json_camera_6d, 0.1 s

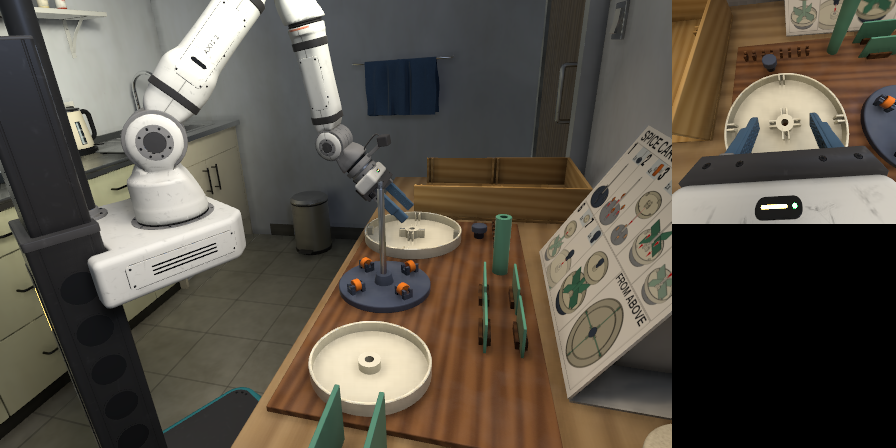R 157 -32 968, 72 69 5, -30 38 -88, 72. Base. Camera 428, -8 -92 -38
{"arm": {"position": [0.157, -0.032, 0.968], "rotation": [0.620, -0.620, -0.481, -0.303, 0.376, -0.876], "gripper": 0.072}, "base": [0.000, 0.000, 0.000]}

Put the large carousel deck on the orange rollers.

{"arm": {"position": [0.160, -0.023, 0.971], "rotation": [0.622, -0.622, -0.475, -0.295, 0.376, -0.878], "gripper": 0.072}, "base": [0.000, 0.000, 0.000]}
